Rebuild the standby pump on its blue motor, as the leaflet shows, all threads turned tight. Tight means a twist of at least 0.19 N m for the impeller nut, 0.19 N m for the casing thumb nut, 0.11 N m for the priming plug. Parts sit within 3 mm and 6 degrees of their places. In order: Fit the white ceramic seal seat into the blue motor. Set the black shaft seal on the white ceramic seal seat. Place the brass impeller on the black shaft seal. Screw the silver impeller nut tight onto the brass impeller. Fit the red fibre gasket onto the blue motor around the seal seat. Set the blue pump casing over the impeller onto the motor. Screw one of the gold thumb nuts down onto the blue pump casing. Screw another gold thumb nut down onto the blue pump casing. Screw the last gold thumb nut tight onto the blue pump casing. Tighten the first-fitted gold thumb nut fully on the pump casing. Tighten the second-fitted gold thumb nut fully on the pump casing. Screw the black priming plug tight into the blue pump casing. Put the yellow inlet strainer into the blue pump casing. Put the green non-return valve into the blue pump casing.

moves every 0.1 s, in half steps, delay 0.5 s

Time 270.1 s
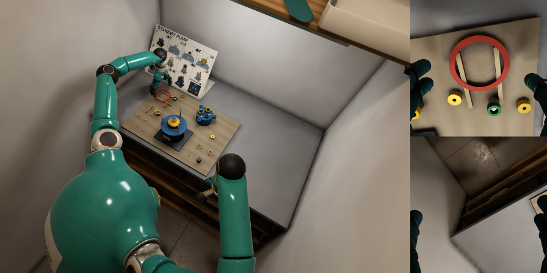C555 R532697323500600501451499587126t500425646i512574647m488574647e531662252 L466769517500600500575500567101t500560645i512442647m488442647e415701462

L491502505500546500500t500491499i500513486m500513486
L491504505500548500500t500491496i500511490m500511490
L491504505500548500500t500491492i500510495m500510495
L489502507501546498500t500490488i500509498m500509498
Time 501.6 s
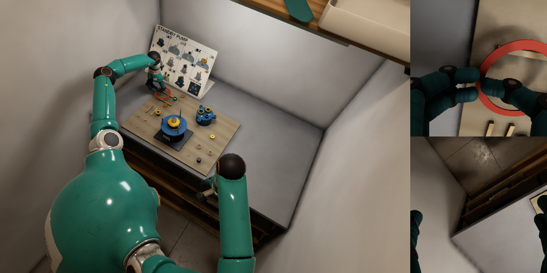C555 R532697323500600501451499587126t500425646i512574647m488574647e532662253 L458777520500600500591500460001t500511630i512493631m488493631e412704463

L503518505e510500500
L505520504
L499522502
L499516502
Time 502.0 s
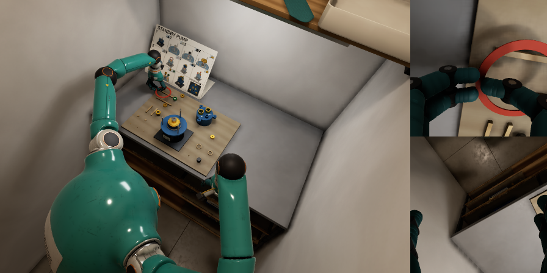C555 R532697323500600501451499587126t500425646i512574647m488574647e532662253 L458776521500600499591499460001t500511630i512493631m488493631e413704463

L500516500
hold
hold
hold
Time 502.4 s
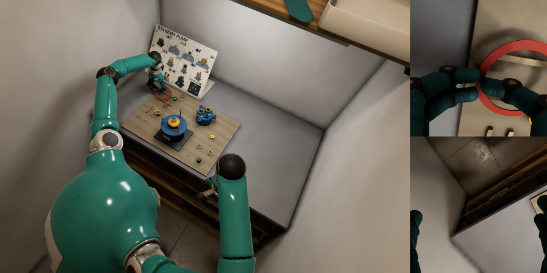C555 R532697323500600501451499587126t500425646i512574647m488574647e532662253 L459780521500600499591499460001t500511630i512493631m488493631e415705463

Lt500497499i500503499
Lt500499500i500501500m500501500
L500500500t500501500i500499500m500499500
Lt500502500i500497500m500497500
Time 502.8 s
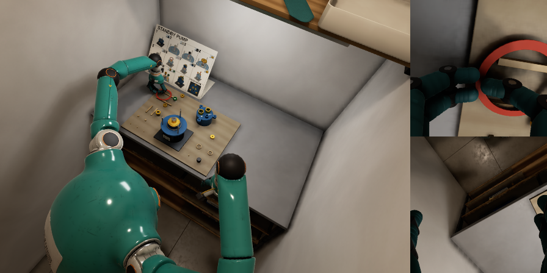C555 R532697323500600501451499587126t500425646i512574647m488574647e532662253 L459782522500600499591500460001t500511630i512493631m488493631e415706463

Lt500504500i500496500m500496500
Lt500505500i500495500m500495500
Lt500508500i500490500m500490500
hold
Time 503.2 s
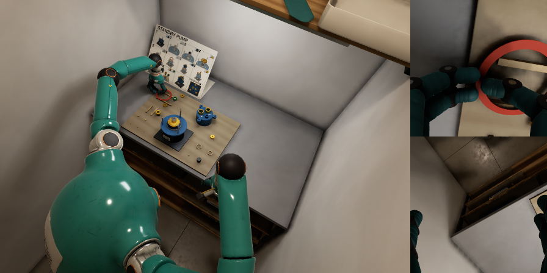C555 R532697323500600501451499587126t500425646i512574647m488574647e532662253 L459782521500600499591499460001t500511630i512493631m488493631e415706463

hold
hold
hold
hold
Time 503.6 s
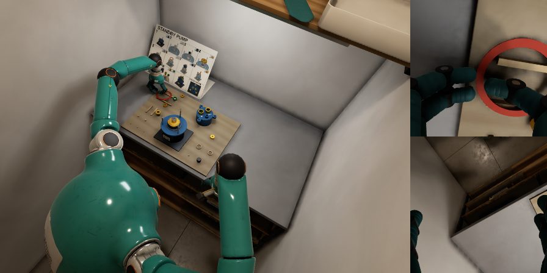C555 R532697323500600501451499587126t500425646i512574647m488574647e532662253 L459782521500600499591499460012t500517630i512487631m488487631e415706463

L500498500t500499500
L500490500
L500482500
L500474500
L498472499
L500480500
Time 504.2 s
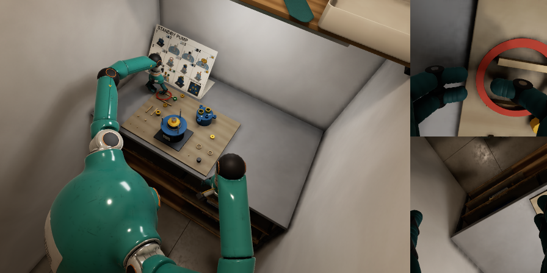C555 R532697323500600501451499587126t500425646i512574647m488574647e532662253 L459782521500600499591499460023t500521630i512481631m488481631e415706463

L500492500
hold
hold
Lt500502502i500498502m500498502
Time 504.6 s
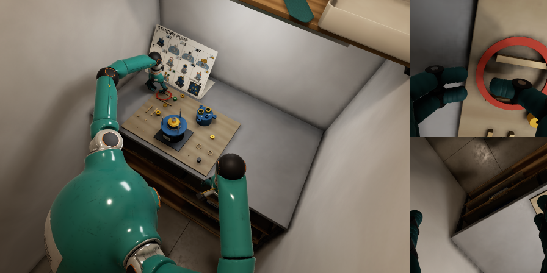C555 R532697323500600501451499587126t500425646i512574647m488574647e532662253 L459778522500600499591499460022t500520630i512481631m488481631e414704463

Lt500513510i500487510m500487510
Lt500531517i500467517m500467517
Lt500545514i500457514m500457514
Lt500540506i500462506m500462506
Lt500526500
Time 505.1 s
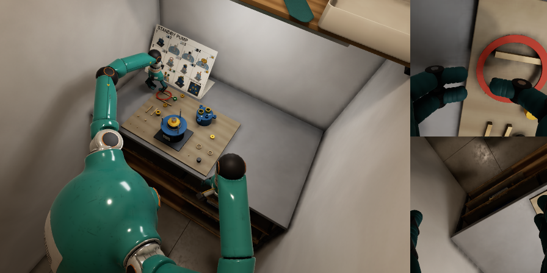C555 R532697323500600501451499587126t500425646i512574647m488574647e532662253 L459776522500600499591499460022t500520630i512481631m488481631e414704463

Lt500513498i500487498m500487498
hold
hold
L509492495503546500500t500492499i500508499m500508499
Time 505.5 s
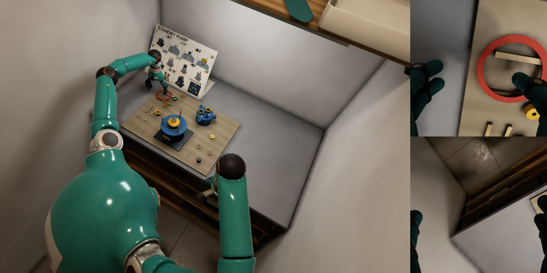C555 R532697323500600501451499587126t500425646i512574647m488574647e532662253 L459776522500600499591499460106t500562648i512439649m488439649e414704463

L519486492503592500500t500488500i500511500m500512500
L523482490503610500500i500510499m500511499
L524482489501612498500t500497500i500499500m500499500
L522482489502612501500t500498501i500502501m500501501
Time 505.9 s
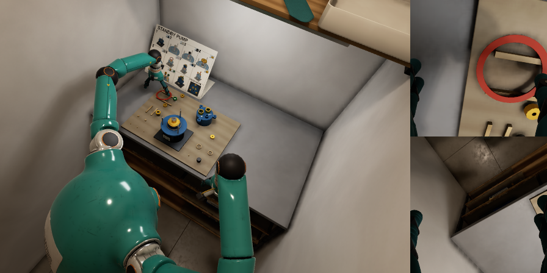C555 R532697323500600501451499587126t500425646i512574647m488574647e532662253 L459776521500600499591499460126t500575646i512427647m488426647e414704463

L522482489502612501500t500500499i500503500m500503500
L523482490503612500500t500498499i500503499m500504499
L522482492501606498500t500497499i500502499m500503499e508492499
L513490493500566500500t500497500
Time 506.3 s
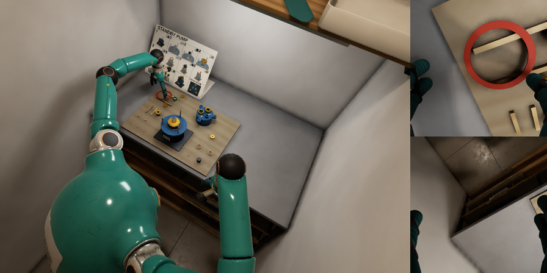C555 R532697323500600501451499587126t500425646i512574647m488574647e532662253 L463773519501600500540500408109t500564646i512437647m488438647e414704463

L505496497500524500500t500494501i500504501m500503501
Lt500501500i500501500m500501500
Lt500501500m500499500
hold
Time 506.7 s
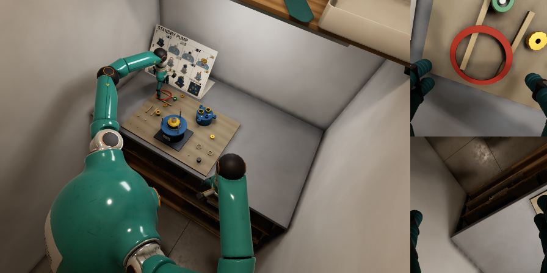C555 R532697323500600501451499587126t500425646i512574647m488574647e532662253 L468769517501600501461501408105t500562646i512439647m488440647e416703463

Lt500503500i500497500m500497500
Lt500505501i500493501m500493501
Lt500510500i500489500m500490500
Lt500510500i500489500m500489500
hold
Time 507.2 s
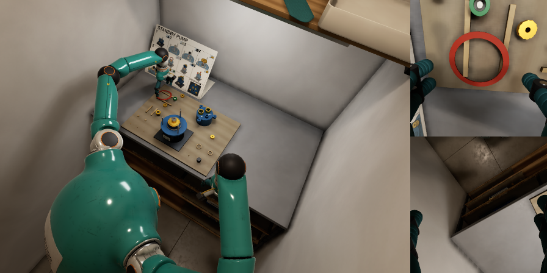C555 R532697323500600501451499587126t500425646i512574647m488574647e532662253 L469769517501600501451501413103t500561646i512441647m488441647e416703463

Li500496500m500496500
Lt500501500
Lt500502500
L500500500500496500500t500497500i500504500m500504500
L496502502500478500500t500489500i500512500m500512500
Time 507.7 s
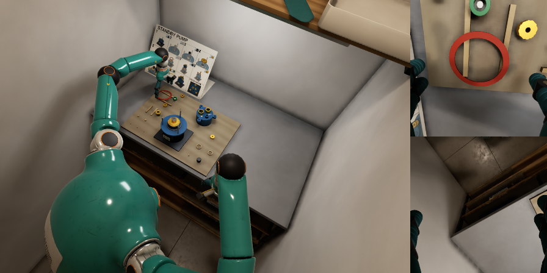C555 R532697323500600501451499587126t500425646i512574647m488574647e532662253 L469769517501600501451501413126t500572646i512428647m488429647e416703463

L492502501500458500500t500489499
L489504501500448500500t500491499i500510499m500510499
L492504501498446499500t500493499i500510499m500510499
L492504501497446500500t500494500i500511500m500511500
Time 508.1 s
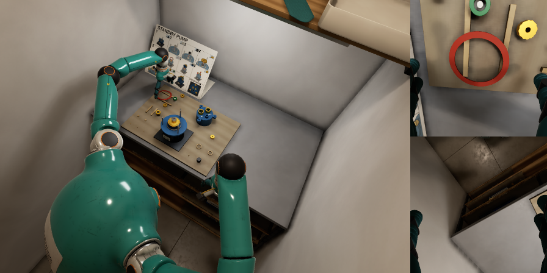C555 R532697323500600501451499587126t500425646i512574647m488574647e532662253 L469769517501600501452501412126t500574646i512427647m488427647e416703463

L490502502499446502500t500494500i500512500m500512500
L489504501500448500500t500494500i500512498m500512498
L489504501500448500500t500493500i500512494m500512494
L490504500500446500500t500492500i500513488m500513488
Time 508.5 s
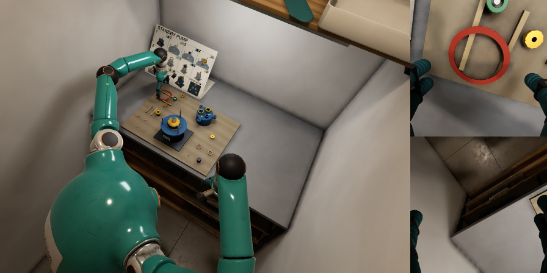C555 R532697323500600501451499587126t500425646i512574647m488574647e532662253 L467769517501600501485501401102t500561646i512442647m488442647e415702463

L492502501498446499500t500491499i500513486m500513486
L490502502498448499500t500491496i500511490m500511490
L490504502499448502500t500491492i500510495m500510495
L489504501499446502500t500490488i500509498m500509498
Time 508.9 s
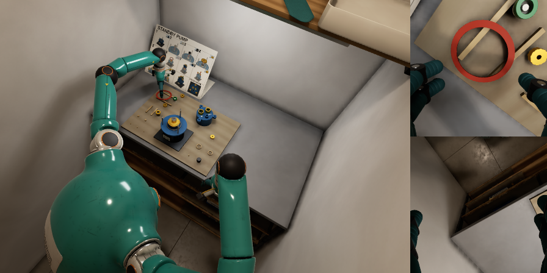C555 R532697323500600501451499587126t500425646i512574647m488574647e532662253 L465770518500600501525501403079t500553646i512457644m488457645e414702463

L490504500500446500500t500488487i500506499m500506499
L490504500500448500500t500490492i500505500m500505500
L492504501500448500500t500492496i500505500m500505500
L490504502500446500500t500494499
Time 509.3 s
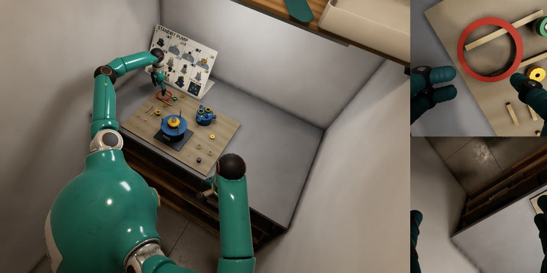C555 R532697323500600501451499587126t500425646i512574647m488574647e532662253 L463771518500600500560500420053t500542642i512472631m488472631e412702462

L490502502498446499500t500495500i500503500
L490502500497448500500t500494500i500500499m500500499
L490502500499452502500t500496499i500501499m500501499
L494502501500468500500t500497500i500501500m500501500
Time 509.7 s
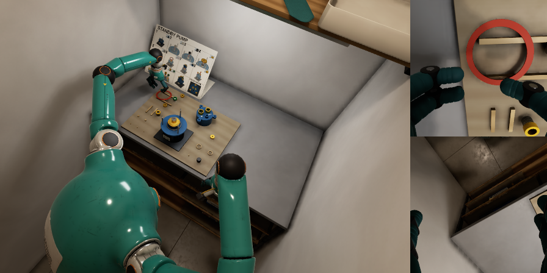C555 R532697323500600501451499587126t500425646i512574647m488574647e532662253 L460772518500600500586500450033t500529630i512479631m488479631e411702462

Lt500500499
Lt500498499i500502500m500502500
Lt500499500i500500501m500500501
L500504500t500498500
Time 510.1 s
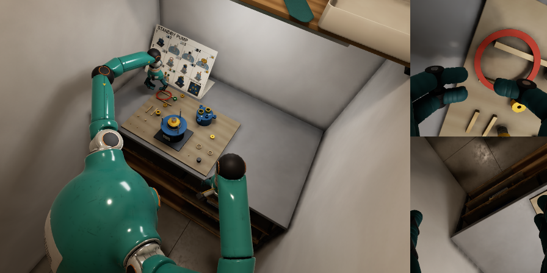C555 R532697323500600501451499587126t500425646i512574647m488574647e532662253 L458772518500600500599500486024t500522630i512481630m488481630e410702462

L500522500t500498501
L501542498
L501548498e510504503
L500540500e510502503
L500530500e503508503
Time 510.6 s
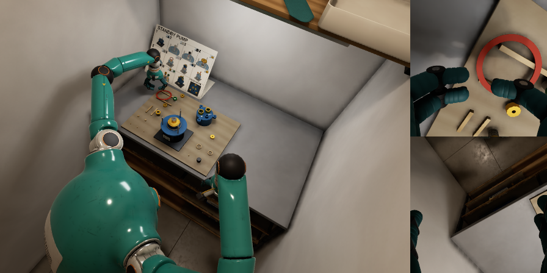C555 R532697323500600501451499587126t500425646i512574647m488574647e532662253 L458772518500600500600500491021t500521629i512482631m488483631e410702462

L498526499e505510504
L499514502
hold
L500498500
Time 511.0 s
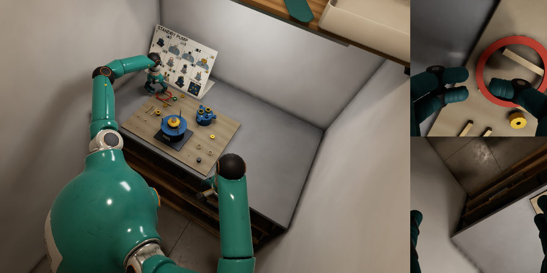C555 R532697323500600501451499587126t500425646i512574647m488574647e531662252 L458780518500600500600500491020t500519630i512482631m488482631e411703462

Lt500496500i500505500m500505500
Lt500495500
Li500506500m500506500
Lt500496500i500506500m500506500
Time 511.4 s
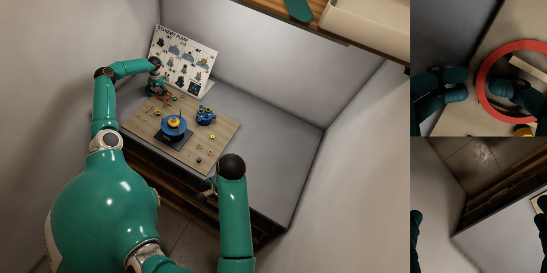C555 R532697323500600501451499587126t500425646i512574647m488574647e532662253 L458785518500600500600500491020t500519630i512482631m488482631e412704463

Lt500497500i500506500m500506500
Lt500497500i500506500m500506500
Lt500496499i500506499m500506499
Lt500500499i500501499m500501499
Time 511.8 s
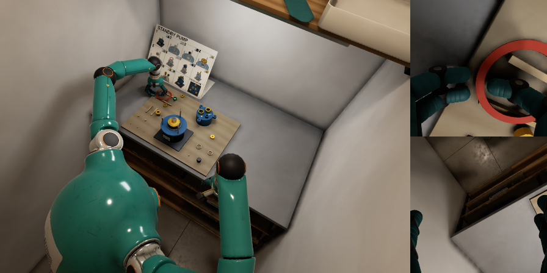C555 R532697323500600501451499587126t500425646i512574647m488574647e532662253 L458785518500600500600500491014t500516630i512485631m488485631e412704463

Lt500498497i500501498m500502497
Lt500498498
L500498500t500496498i500502499m500504498
L500492500t500497499m500503499
